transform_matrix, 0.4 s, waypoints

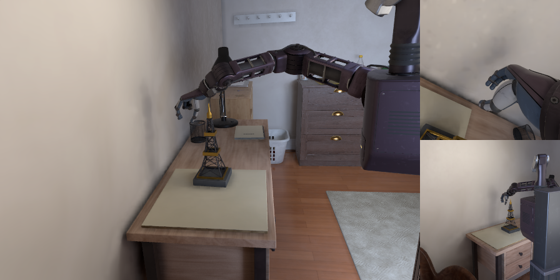R 698 -94 245, 25 2 -97, 96 10 25, 33, tips 13 17 105, 20 62 105, 5 62 105, -9 34 55, -18 33 49. Base. Camera 176 865 529, 39 -86 -32, -92 -40 -5
matrix: -0.102 0.964 0.247 0.698 0.995 0.099 0.024 -0.094 -0.001 0.248 -0.969 0.245; gripper: 0.033; thumb: 0.013 0.017 0.105; index: 0.020 0.062 0.105; middle: 0.005 0.062 0.105; ring: -0.009 0.034 0.055; little: -0.018 0.033 0.049
base: 0.000 0.000 0.000

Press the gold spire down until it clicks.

matrix: -0.101 0.961 0.257 0.698 0.995 0.098 0.026 -0.093 0.000 0.259 -0.966 0.230; little: -0.018 0.033 0.050
